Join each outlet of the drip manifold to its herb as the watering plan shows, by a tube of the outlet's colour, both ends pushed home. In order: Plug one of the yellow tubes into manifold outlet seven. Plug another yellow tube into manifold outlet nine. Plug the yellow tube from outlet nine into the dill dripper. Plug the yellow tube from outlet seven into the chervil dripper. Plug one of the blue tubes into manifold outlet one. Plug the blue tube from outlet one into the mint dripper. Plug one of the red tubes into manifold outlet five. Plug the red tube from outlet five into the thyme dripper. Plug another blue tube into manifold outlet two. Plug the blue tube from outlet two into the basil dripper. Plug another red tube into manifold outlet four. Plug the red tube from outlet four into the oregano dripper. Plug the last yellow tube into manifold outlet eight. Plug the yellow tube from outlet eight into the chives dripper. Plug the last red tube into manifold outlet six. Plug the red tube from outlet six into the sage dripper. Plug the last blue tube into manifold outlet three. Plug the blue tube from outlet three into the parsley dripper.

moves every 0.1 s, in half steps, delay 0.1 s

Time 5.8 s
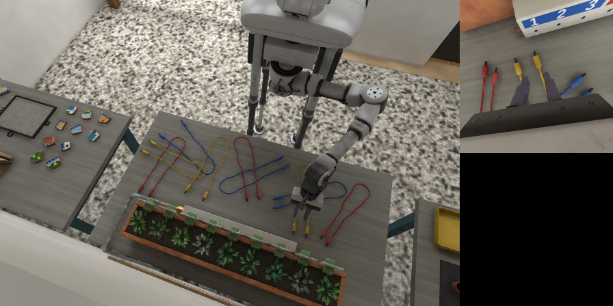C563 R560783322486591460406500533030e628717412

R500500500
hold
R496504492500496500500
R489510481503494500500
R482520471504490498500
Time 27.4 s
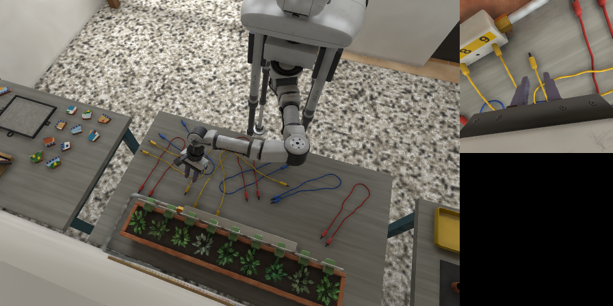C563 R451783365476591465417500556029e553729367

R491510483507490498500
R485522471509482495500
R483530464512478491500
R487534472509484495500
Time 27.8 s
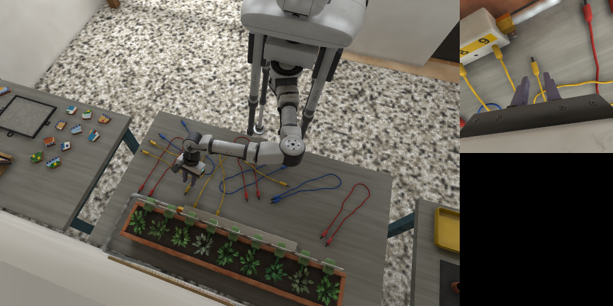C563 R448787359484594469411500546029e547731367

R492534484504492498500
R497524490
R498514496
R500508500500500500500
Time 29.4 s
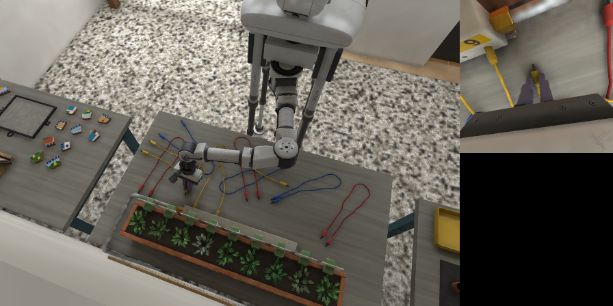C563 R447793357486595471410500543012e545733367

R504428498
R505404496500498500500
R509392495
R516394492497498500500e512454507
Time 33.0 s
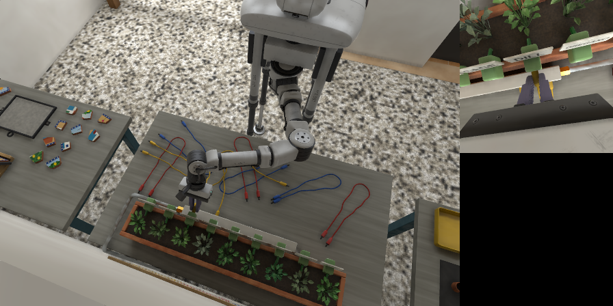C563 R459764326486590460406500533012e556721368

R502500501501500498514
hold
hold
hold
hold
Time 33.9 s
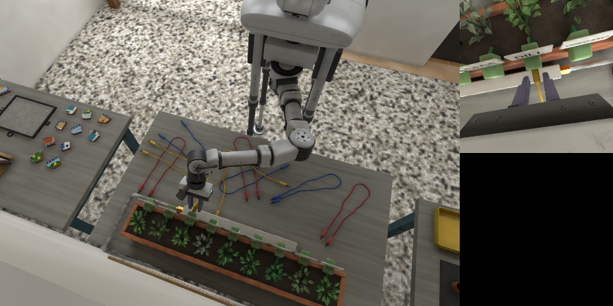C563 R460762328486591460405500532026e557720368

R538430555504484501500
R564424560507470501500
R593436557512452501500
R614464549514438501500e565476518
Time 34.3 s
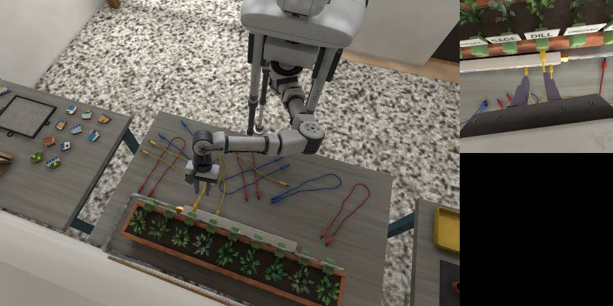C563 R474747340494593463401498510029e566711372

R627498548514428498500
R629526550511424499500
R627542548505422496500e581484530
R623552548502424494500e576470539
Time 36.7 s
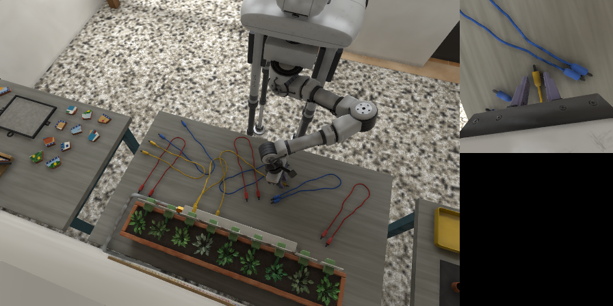C563 R550793361534592484457500410029e615718395

R500502500
R500500500500500500471
hold
hold
hold
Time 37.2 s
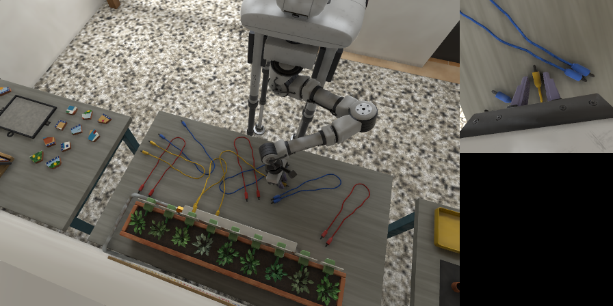C563 R550793361534593484457500410014e615718395

hold
hold
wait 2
R492482501502504501500e500500500
R482458501502506501500
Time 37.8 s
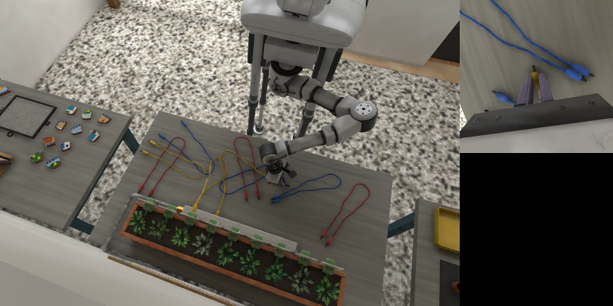C563 R550793361534593484457500410012e615718395

R470430499502508501500
R460408499502510501500
R454398500503512502500
R449398501503514502500
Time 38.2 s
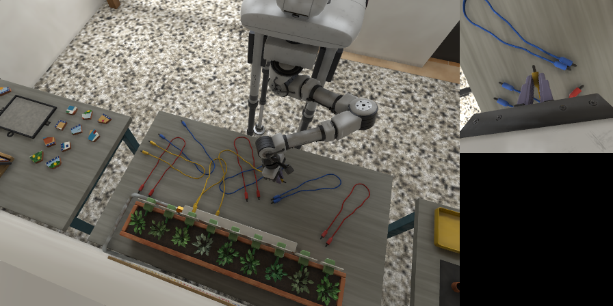C563 R543776361532593483451501413012e611709394

R433412501503520502500
R412432502502526504500
R393460500502532504500e429490455
R384484499504536505500e418502449
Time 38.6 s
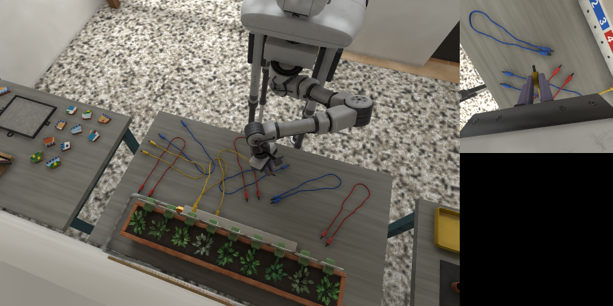C563 R527759361526594479437501422012e598703387

R382496499504538505500e414506451
R382498502502538504500e412506457
R382498502499536504500e410506463
R380498501499536504500
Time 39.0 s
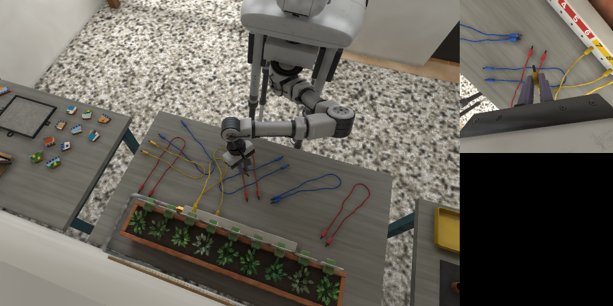C563 R502758361518595476418501443012e579704378

R380498501498538503500
R382500502498538503500
R382498502496538502500
R380498501496538502500
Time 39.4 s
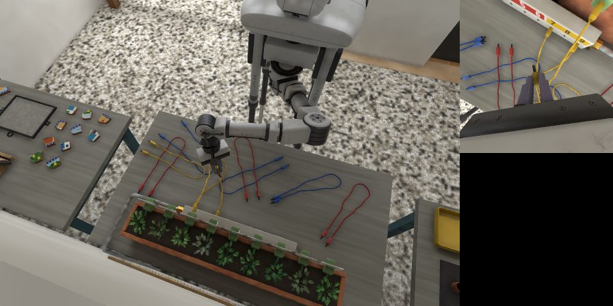C563 R473757362508595470404499471012e558705373

R380496501493538502500
R383498500493536502500
R382498499492536501500
R384500496492538501500
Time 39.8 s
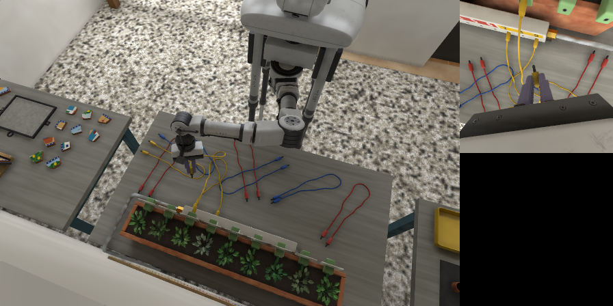C563 R447757362498594466400498499012e538707374

R394506483490538500500
R409514467490534500500
R431524452491530498500
R453530443493526499500
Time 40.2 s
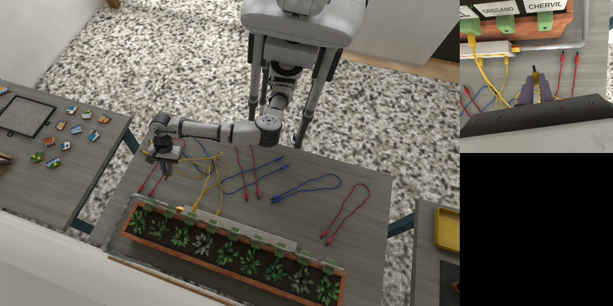C563 R428759358490592462402499522012e523711376

R474526452494518501500
R489516469496510502500
R498508483497504500500
R501504493
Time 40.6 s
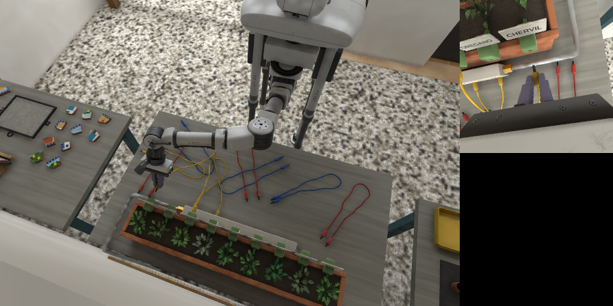C563 R423763349486591460406500533012e521714376

hold
hold
R498500493503500500500
R495500486504500498500
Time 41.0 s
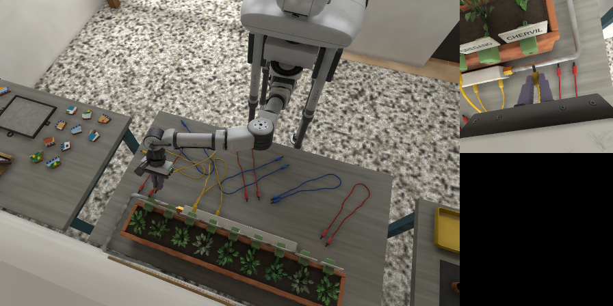C563 R423763349486591460406500533012e521714376

R493500477506502499500
R491500473506502499500
R491498473
R491498475
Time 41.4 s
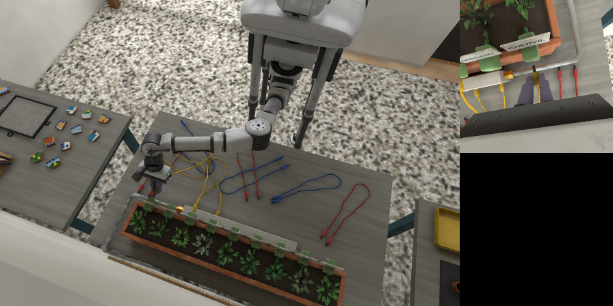C563 R421763344487593464406500534012e518716377

R493500477
R493500477
R493500479
R495500481497500500500
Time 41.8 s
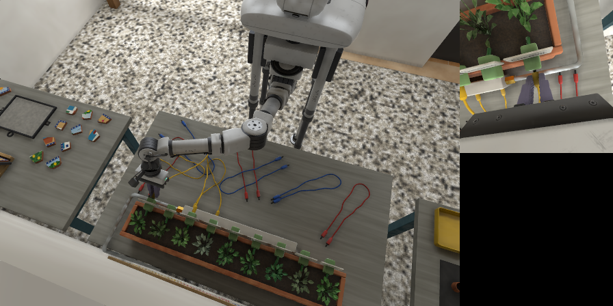C563 R420763340487593465406500534012e515717378

R495500486
hold
hold
R499500494
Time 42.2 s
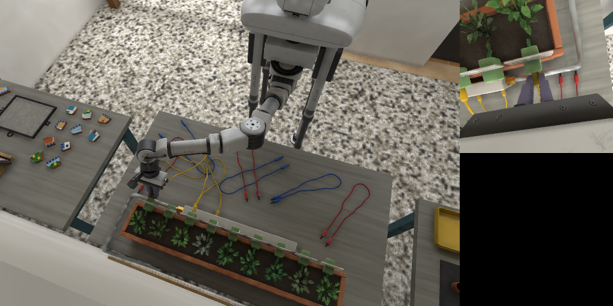C563 R419763340488593466406501534012e514717378

R500500500
R502500501
hold
hold
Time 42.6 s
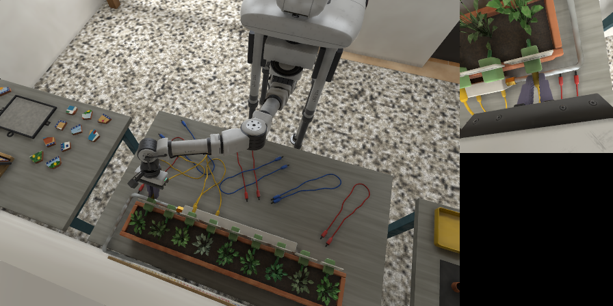C563 R419763340487592464406500534012e516717377

R502500501500500500515
R502500501500500500514
hold
hold
R500498503
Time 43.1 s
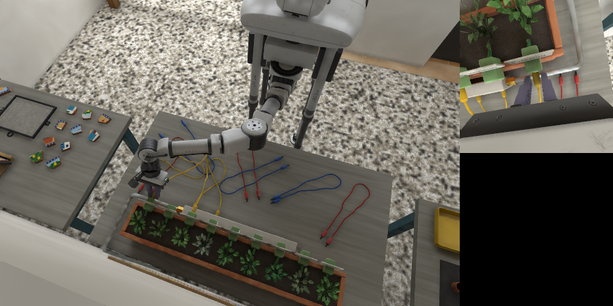C563 R420763340487592464406500534026e516717377

R503484512
R512466527500502500504
R534448547500504500500
R559442561500508500500e568466484
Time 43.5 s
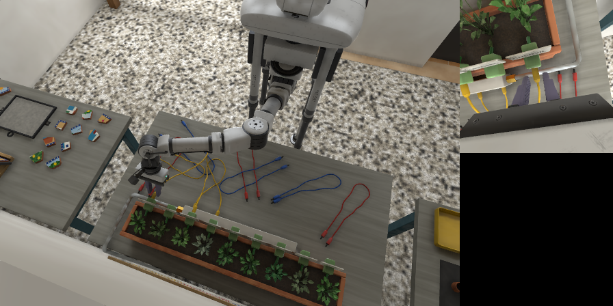C563 R422758344486592464407500535026e521712377

R587458560503512500500
R613484550503514500500
R626500537501516498500
R629508530501518498500
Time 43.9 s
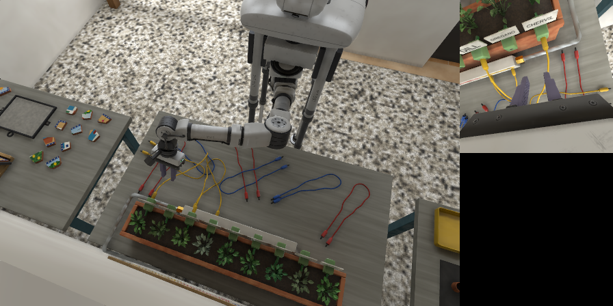C563 R442751356483592466410500544030e546708372

R631516521503520500500
R633522512503522500500
R632526504501522498500
R631528501501522498500e642548527
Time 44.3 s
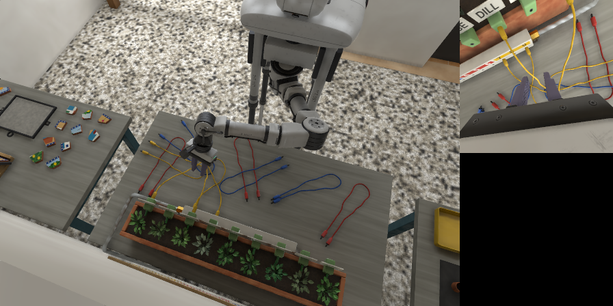C563 R474755360477592469419500559030e577712374

R631530498503522500500
R631530495502522501500
R631532495500524500500
R629534494498522499500
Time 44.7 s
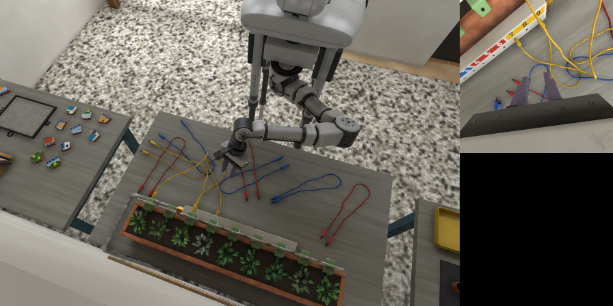C563 R502762360471592474430499572030e607724386

R625538489500520500500
R620542482499520502500
R617548474499520502500
R610552469498518499500e556570581
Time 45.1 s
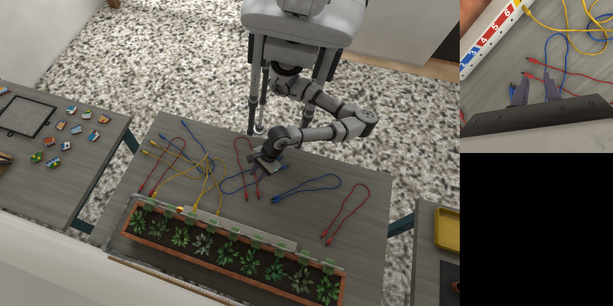C563 R527771356466591477442499581030e627739406

R601556465498516499500
R591556462499514502500
R570544469499510502500
R544528479498506499500
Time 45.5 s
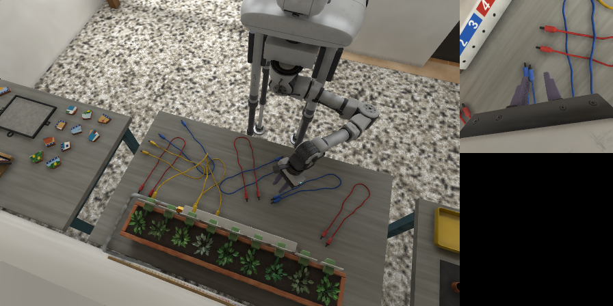C563 R545780349463590479450499587030e634751419

R520514490
R505504496
hold
hold
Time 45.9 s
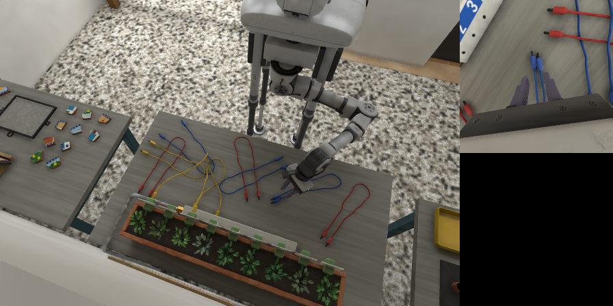C563 R549783347463591479452500588030e634752420

R488502493500502500497
R474506488500504500493
R457510477500504500500
R445512470500506500488
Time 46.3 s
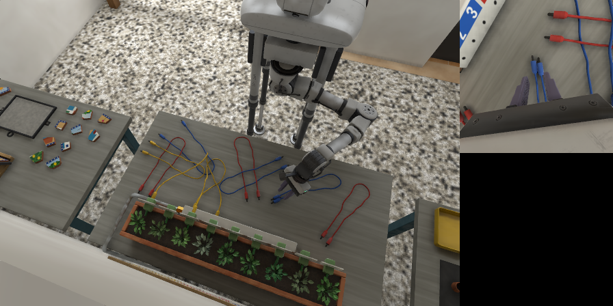C563 R544784345462591480454500589025e632752415

R439516468499508502500
R441518469499506502500
R459524478499504502500
R483530489
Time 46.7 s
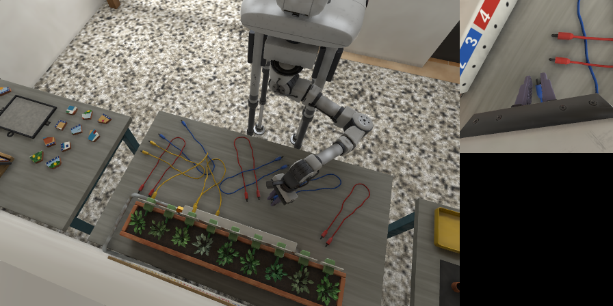C563 R532789338461590482458500591018e625753404

R503526500
R515518507
R523510513
R527502514
